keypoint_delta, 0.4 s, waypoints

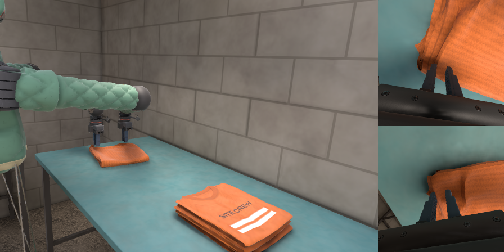R -384 486 1662, 0 100 0, 66 0 -75, 19. L -522 485 1537, 0 100 0, 66 0 -75, 19. Base. Camera 1343, 1 22 98, 100 -6 0

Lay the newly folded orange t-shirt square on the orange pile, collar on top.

R521451477492499509507499492 L521450477506501493492501510 B500500500
